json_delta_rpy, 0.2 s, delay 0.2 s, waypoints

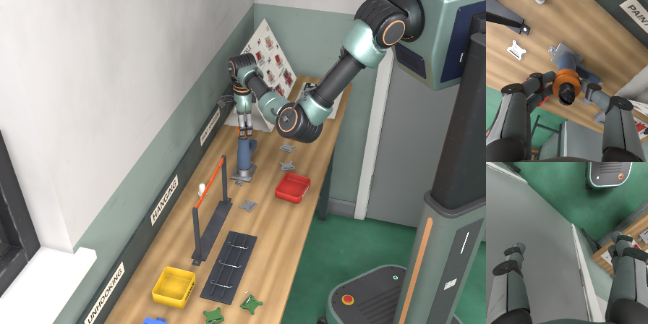R 410 -456 413, 0 0 -100, 0 100 0, 126, tips 0 -75 146, 12 74 147, -12 74 147. L 443 421 186, 0 0 -100, 96 -28 0, 34, tips 0 27 145, 12 -24 146, -12 -25 146. Base. Camera -872 1089 1233, 70 -35 -63, -46 -89 -1

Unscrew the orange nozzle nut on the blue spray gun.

{"right": {"position": {"x": -1.0, "y": -0.9, "z": -0.1}, "rotation": {"roll": 0.0, "pitch": -0.1, "yaw": 0.0}}, "left": {"position": {"x": -1.6, "y": -1.0, "z": 1.1}, "rotation": {"roll": 0.1, "pitch": 0.0, "yaw": -10.7}, "grip": 0.31, "thumb": {"thumb_x": 0.0, "thumb_y": 3.2, "thumb_z": 0.3}, "index": {"index_x": 0.0, "index_y": -2.9, "index_z": 0.1}, "middle": {"middle_x": 0.0, "middle_y": -3.4, "middle_z": 0.1}}, "base": {"forward": -0.1, "left": -0.5, "turn_left": -0.1}}
